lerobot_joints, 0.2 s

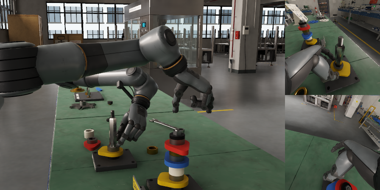R joints 62 83 -55 104 72 -62 69, 663 -317 208, 6 29 -95, 93 -37 -5, 53, tips 17 -1 123, 28 93 125, 6 44 75, -13 40 67. L joints 70 16 -55 65 108 -83 -23, 498 -126 70, -53 7 -84, 3 100 7, 26, tips 17 -18 123, 26 -76 125, 6 -45 64, -14 -43 56. Torso joints 627. Base. Camera 274 -1059 415, 30 93 -20, 95 -31 0
{"right_j1.pos": 61.9, "right_j2.pos": 82.6, "right_j3.pos": -54.7, "right_j4.pos": 104.0, "right_j5.pos": 72.0, "right_j6.pos": -61.9, "right_j7.pos": 69.3, "right_grip.pos": 55, "right_thumb_x.pos": 17.1, "right_thumb_y.pos": -0.8, "right_thumb_z.pos": 123.4, "right_index_x.pos": 27.8, "right_index_y.pos": 92.9, "right_index_z.pos": 125.3, "right_middle_x.pos": 5.6, "right_middle_y.pos": 43.6, "right_middle_z.pos": 75.3, "right_ring_x.pos": -13.1, "right_ring_y.pos": 39.9, "right_ring_z.pos": 66.6, "left_j1.pos": 70.4, "left_j2.pos": 15.7, "left_j3.pos": -55.3, "left_j4.pos": 65.2, "left_j5.pos": 107.7, "left_j6.pos": -82.6, "left_j7.pos": -23.3, "left_grip.pos": 27, "left_thumb_x.pos": 17.2, "left_thumb_y.pos": -18.1, "left_thumb_z.pos": 123.4, "left_index_x.pos": 26.2, "left_index_y.pos": -75.9, "left_index_z.pos": 125.0, "left_middle_x.pos": 5.6, "left_middle_y.pos": -44.9, "left_middle_z.pos": 63.9, "left_ring_x.pos": -13.6, "left_ring_y.pos": -43.1, "left_ring_z.pos": 56.0, "t1.pos": 627.5, "forward.pos": 0.0, "left.pos": 0.0, "turn_left.pos": 0.0}

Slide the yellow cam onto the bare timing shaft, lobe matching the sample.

{"right_j1.pos": 61.2, "right_j2.pos": 83.3, "right_j3.pos": -56.4, "right_j4.pos": 112.1, "right_j5.pos": 70.5, "right_j6.pos": -58.7, "right_j7.pos": 72.9, "right_grip.pos": 55, "right_thumb_x.pos": 16.5, "right_thumb_y.pos": -0.6, "right_thumb_z.pos": 123.5, "right_index_x.pos": 28.1, "right_index_y.pos": 92.9, "right_index_z.pos": 125.3, "right_middle_x.pos": 5.6, "right_middle_y.pos": 43.6, "right_middle_z.pos": 75.2, "right_ring_x.pos": -13.0, "right_ring_y.pos": 39.9, "right_ring_z.pos": 66.4, "left_j1.pos": 69.0, "left_j2.pos": 23.0, "left_j3.pos": -53.5, "left_j4.pos": 72.1, "left_j5.pos": 106.6, "left_j6.pos": -79.0, "left_j7.pos": -16.7, "left_grip.pos": 46, "left_thumb_x.pos": 17.2, "left_thumb_y.pos": -3.7, "left_thumb_z.pos": 123.4, "left_index_x.pos": 27.7, "left_index_y.pos": -89.9, "left_index_z.pos": 125.0, "left_middle_x.pos": 5.6, "left_middle_y.pos": -42.8, "left_middle_z.pos": 71.7, "left_ring_x.pos": -13.6, "left_ring_y.pos": -40.4, "left_ring_z.pos": 62.7, "t1.pos": 627.6, "forward.pos": 0.0, "left.pos": 0.0, "turn_left.pos": 0.0}
